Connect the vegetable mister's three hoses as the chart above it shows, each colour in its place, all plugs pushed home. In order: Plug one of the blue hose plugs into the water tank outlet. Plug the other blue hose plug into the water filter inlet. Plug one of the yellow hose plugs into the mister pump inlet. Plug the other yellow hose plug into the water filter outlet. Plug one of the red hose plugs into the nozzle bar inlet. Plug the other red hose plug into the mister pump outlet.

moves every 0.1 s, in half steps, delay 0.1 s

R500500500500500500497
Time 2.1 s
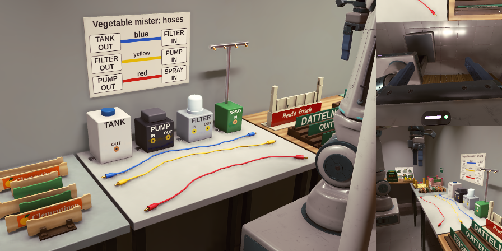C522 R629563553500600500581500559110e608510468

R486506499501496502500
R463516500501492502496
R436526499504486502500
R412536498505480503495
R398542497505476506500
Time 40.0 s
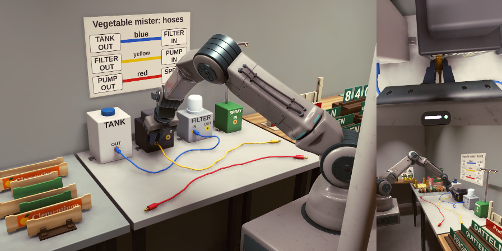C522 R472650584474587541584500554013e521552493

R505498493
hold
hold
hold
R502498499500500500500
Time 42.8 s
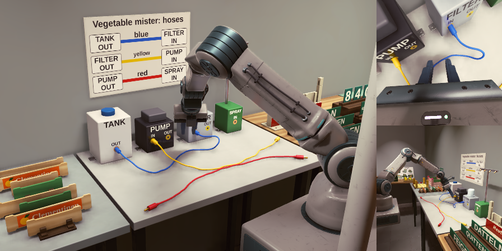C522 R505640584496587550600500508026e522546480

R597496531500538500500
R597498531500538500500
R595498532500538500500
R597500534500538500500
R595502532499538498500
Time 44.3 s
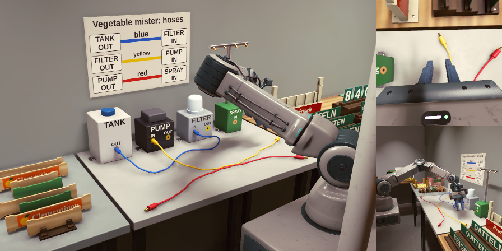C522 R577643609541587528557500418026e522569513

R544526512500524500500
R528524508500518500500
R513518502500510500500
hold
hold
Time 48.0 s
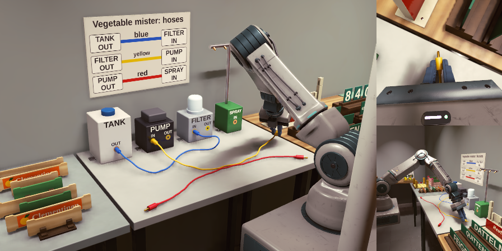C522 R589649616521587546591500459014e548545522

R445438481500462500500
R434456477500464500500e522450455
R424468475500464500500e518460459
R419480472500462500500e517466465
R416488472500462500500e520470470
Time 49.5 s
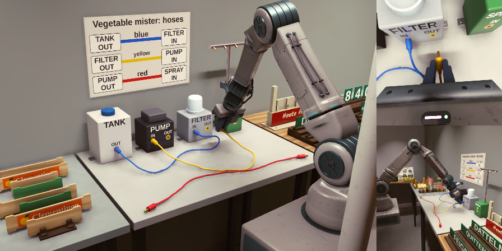C522 R531647606475587543586500551014e559536520

R492514509501496502500
hold
hold
hold
hold
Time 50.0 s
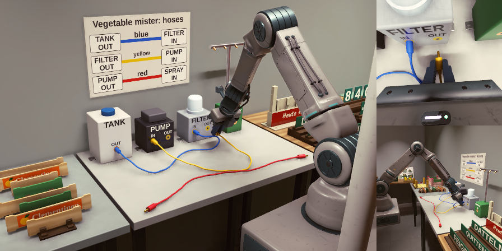C522 R529650607473586542584500554014e560537522

R495498510499500498500
R488496520e466518497
R485498523499500498500e469520500
R487500519
R493498516
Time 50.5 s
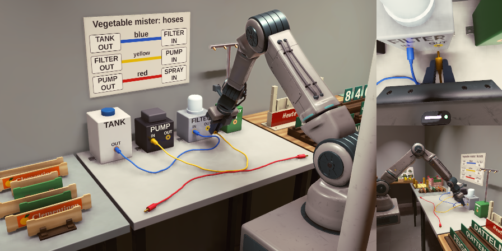C522 R526650611474587542584500554014e555540522

R493500514
R493500511
R492498512
R492498512
R490498516
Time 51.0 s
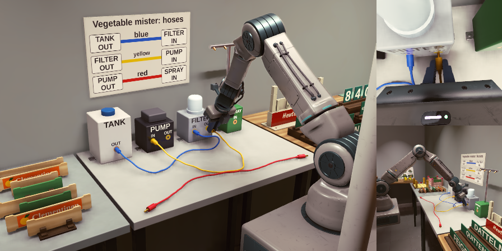C522 R525650614474587541584500554014e552543523

R489496517503500503500
R488496520
R487496522505500503500
R485494526
R482494528508500504500
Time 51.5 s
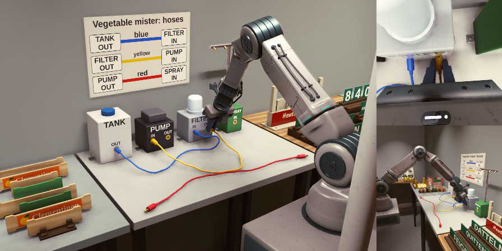C522 R524650616474588541584500554014e552545524

R483494530
R484494527
R485494526
R490494516505500503500
R498496507504500502500
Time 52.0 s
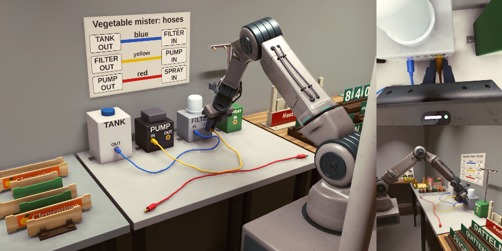C522 R523650616474588541584500554014e551545525

R500496500
R503498495503500500500
R503498495
hold
hold
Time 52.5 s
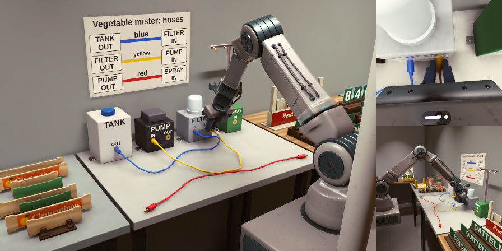C522 R523650616474587542584499554014e552544524

R502498499500500500500
hold
hold
hold
R500500500
hold
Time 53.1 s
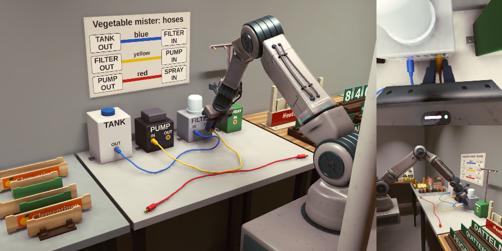C522 R523650616474587542584499554014e552544524

hold
hold
R502500499500500500512
hold
hold
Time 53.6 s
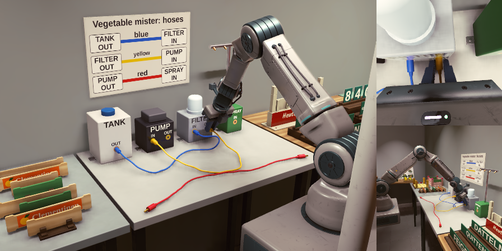C522 R523650616474587542584499554026e552544524

hold
R503496497500502500500
R517482483498510501500
R533468467498518501500
R549462456500528500500
R560466457502536499500
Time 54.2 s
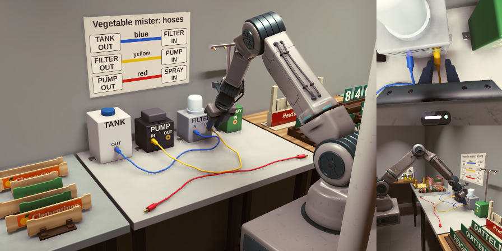C522 R528646612477587544589500546026e553538518

R564474459500540500500
R567480462500540500500
R568486466500540500500
R567490467500540500500
R565492469500540500500
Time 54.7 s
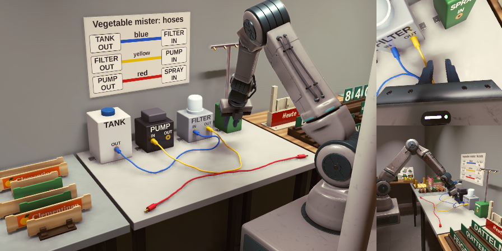C522 R545640602494587550599500513026e550532505

R568494469500540500500e459508464
R569498470500540500500e457514468
R568500472500540500500e460518474
R566500473500540497500e462520480
R566500473499540498500e460524484
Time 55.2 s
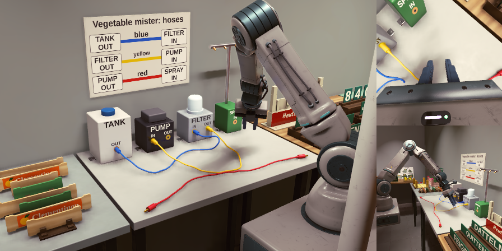C522 R563639594511586549597501477026e541534498

R565502471500540500500e460528490
R566504473500540500500
R566504473500540500500
R563506473499538498500
R562508474499538498500
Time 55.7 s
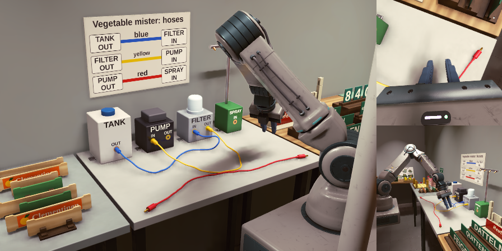C522 R580640587528587542583501444026e531542496

R559510474500540500500
R557512475500540500500
R557514475500540500500
R554518478500540500500
R549522480500538500500e477556532
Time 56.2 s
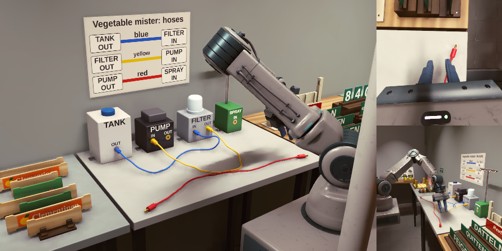C522 R596643581541587529558500418026e525552502

R540524485500534500500e480556532
R531526490500530500500e486550530
R519524494500522500500e494536524
R512518498499514498500
hold
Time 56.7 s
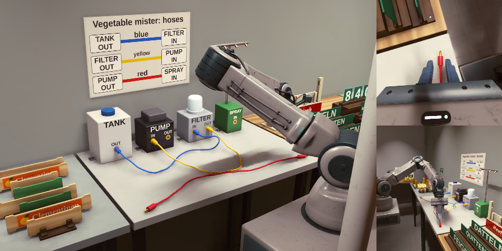C522 R604648578547587518535501406026e522563508

R500502500500502500500
hold
hold
R505514503500502500500
R511526504500504500500
R512536505500504500500
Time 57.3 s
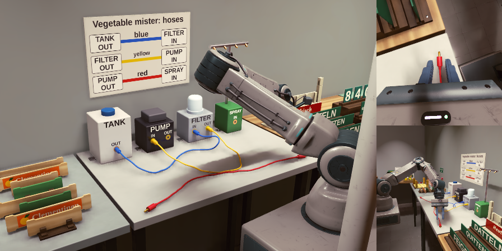C522 R605650578548586516532500405026e522565510

R508538504500504500500
R504534502
R500528500
R500518500
R500512500
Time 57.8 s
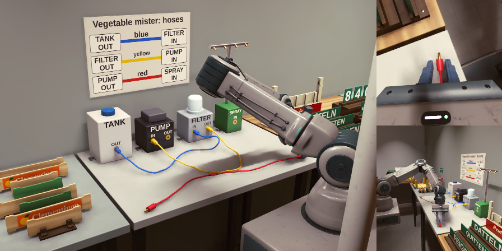C522 R606660579548586515529500404026e523570515

hold
R500504500500500500474
hold
hold
hold
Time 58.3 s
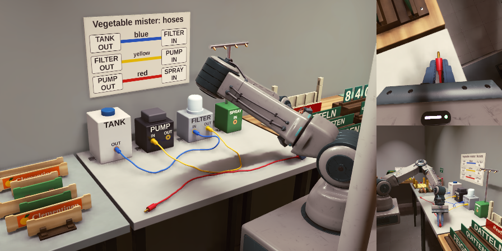C522 R606660578548586515529500404014e523570515

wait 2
R498486504501490502500
R495468510500480500500
R489454515500472500500
R480454522500464500500
R474462528500460500500e526438478
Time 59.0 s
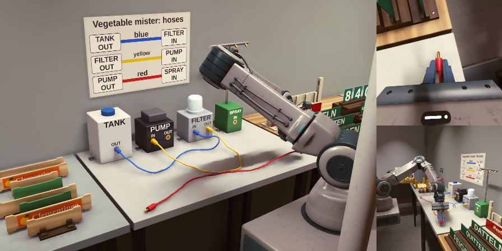C522 R605654581545586522543500410013e525562512

R472470529500460500500
R469478531500460500500
R467482533500460500500
R466486534500460500500
R464490535500460500500
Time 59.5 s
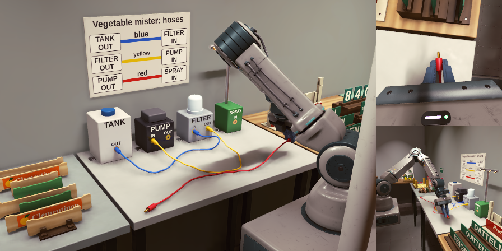C522 R595647590533586538575500434013e537544508

R463494537500460500500
R463496537500460500500
R461498538500460500500
R461498538500460500500
R460498536498460501500
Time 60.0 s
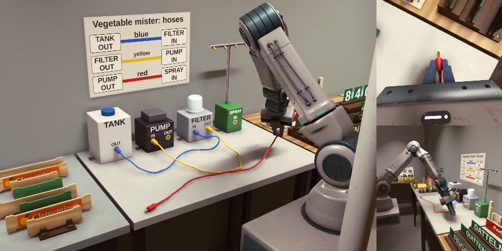C522 R585646600518586547594499465013e552534512

R460498536500460503500
R459500538501460502500
R460500539500460500500
R459502538500458500500e546500529
R459504538500458500500e544506531
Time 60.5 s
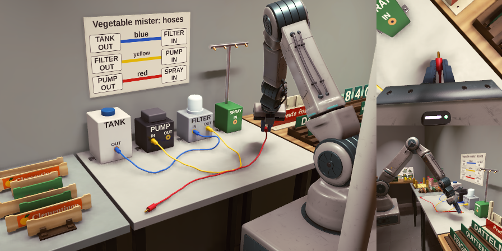C522 R576645608502587550600500498013e565531518

R460506539500460500500
R460506542500460500500
R457506542501460502500
R460510542501460502500
R462512542500464500500
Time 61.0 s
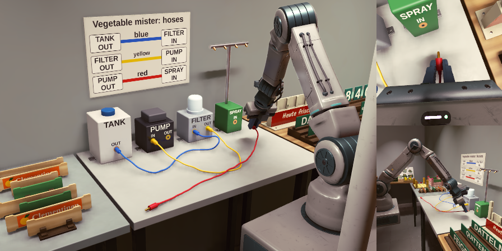C522 R564648620482586547593500537013e576536528

R467512538500468500500
R473510530500476500500
R486508520500486500500
R491506511500494500500
hold
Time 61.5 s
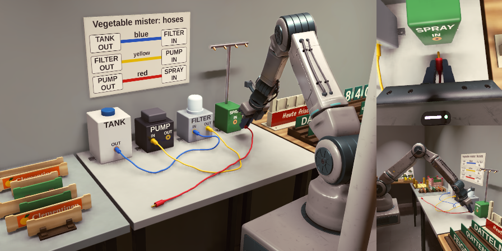C522 R558650627474587542585500553013e577542535

hold
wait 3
R495498510
R489496517497498500500
R486498520
R487500519499500498500
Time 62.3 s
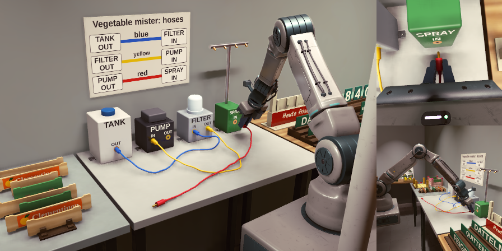C522 R556650629473587541584500554013e575544536

R492500515
R492500512
R492498512
R493498514
R492500512
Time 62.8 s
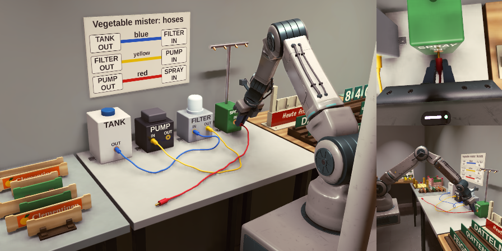C522 R554650633474587541584500554013e572547537

R490498516
R489496517504500502500
R487496519
R487496522505500503500
R482496525
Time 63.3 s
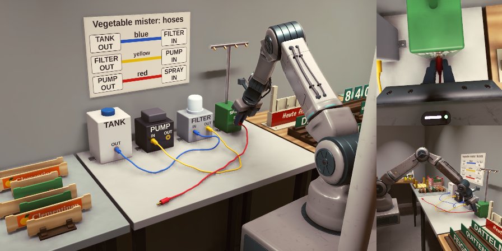C522 R553650634474588541584500554013e571549538

R480494530508500504500
R479494531
R482494525
R484494524
R489494515507500502500
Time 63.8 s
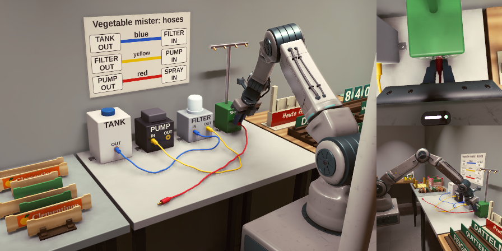C522 R552650636474588541584500554014e570550539

R495496504504500502500
R500496497e500490494
R502498493501500502500e500492494
R504498492
hold
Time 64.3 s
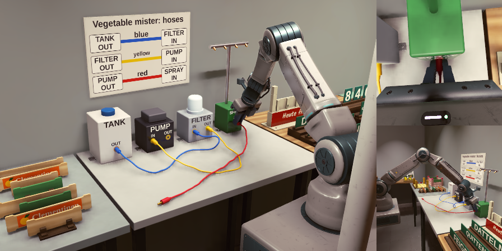C522 R552650636474587542584500554013e570549538

hold
R500498497500500500500
hold
hold
hold
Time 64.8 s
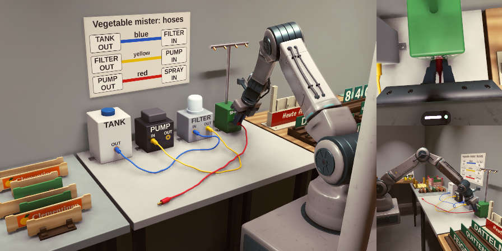C522 R552650636474587542584500554013e570549538

R500500500
hold
hold
hold
R502500499500500500513
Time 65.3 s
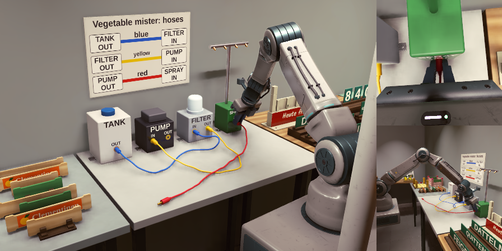C522 R552650636474587542584500554013e570549538

hold
hold
hold
R498496494500498500500
R502482472500490500500
R503468448500482500500
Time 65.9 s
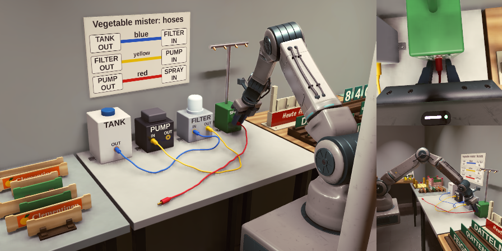C522 R552650635473587542584500555026e572547537

R494462421500472500500
R477468404500464500500
R461476395500460500500
R454482393498460501500
R451486392498460501500
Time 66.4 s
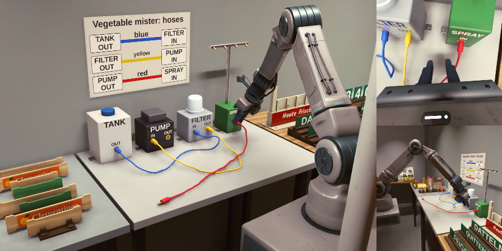C522 R548642615464587534568499574026e579535528

R446490393498460501500
R445492395500460500500e500470460
R442496394500462500500
R441498396500462500500
R443498396497462500500
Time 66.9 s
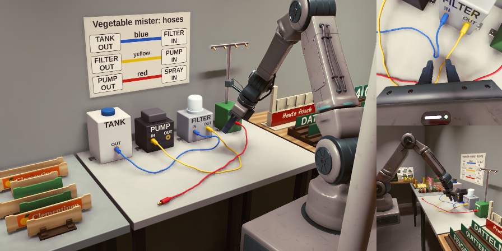C522 R533639584453587518535499594026e582524515

R442498397497462500500
R439500397500462500500
R439502397500462500500
R441502396498462501500
R441504396497462500500
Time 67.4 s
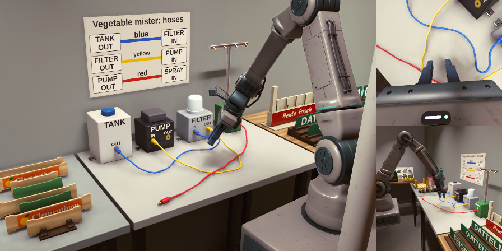C522 R518639557450587501501499600026e580521508

R442504397500462500500
R440504399500462500500
R442506397500462500500
R442510400500462500500
R442512400500460500500e461508491
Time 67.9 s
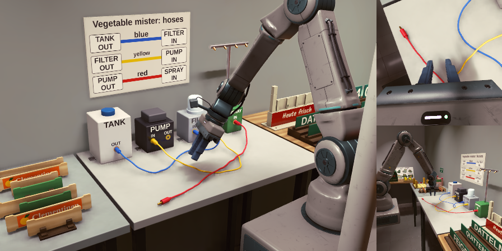C522 R503641530453587484467499594026e573521505

R443516402497460500500
R448520408497462500500
R457524421500466500500
R465528438500470500500
R476528460500478500500
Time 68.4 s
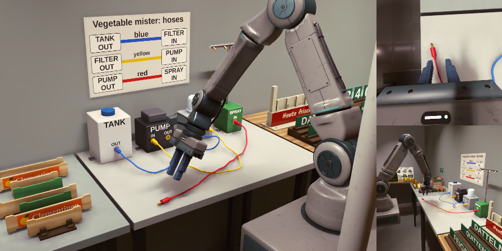C522 R491645508460587470440500580026e564524505

R486524478500486500500
R495512491
hold
hold
hold
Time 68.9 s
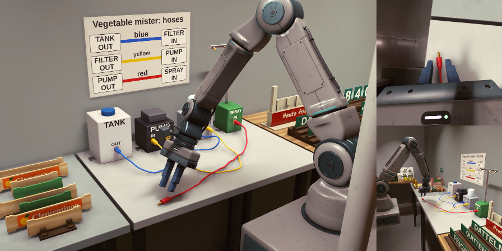C522 R488650502464587466431500572026e559528508

hold
R496520495500498500500
R494540492
R495546494
R499538498
R502526499
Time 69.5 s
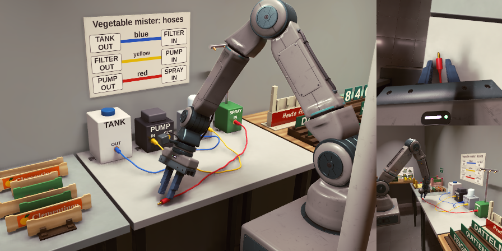C522 R487656501465587465430500572026e556532512

R500518500
hold
R500506500500500500474
hold
hold
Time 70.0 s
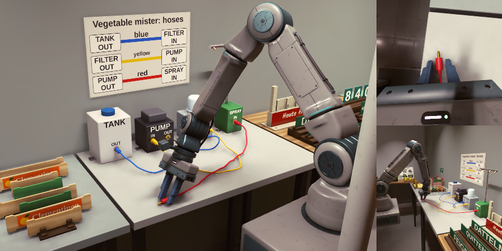C522 R487660500464587465430500572025e555534515

hold
hold
hold
R498484504500510500500
R498462507500520500500
R499438511500528500500e530452449
